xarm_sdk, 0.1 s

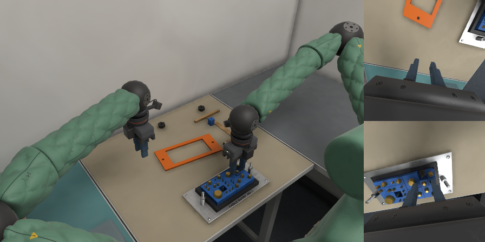R 477 -60 866, 0 0 -100, 0 -100 0, 34. L 666 195 953, 0 0 -100, -100 0 0, 29. Camera -22 534 1653, 64 -47 -61, -60 -80 -1
right.set_servo_cartesian([477.0, -59.6, 866.4, 180.0, 0.2, 0.0])
right.set_gripper_position(260)
left.set_servo_cartesian([666.1, 195.5, 953.2, -180.0, 0.2, -90.1])
left.set_gripper_position(222)

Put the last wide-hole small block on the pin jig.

right.set_servo_cartesian([477.0, -59.8, 866.8, 180.0, 0.2, 0.0])
right.set_gripper_position(315)
left.set_servo_cartesian([666.1, 195.3, 953.2, -180.0, 0.1, -90.1])
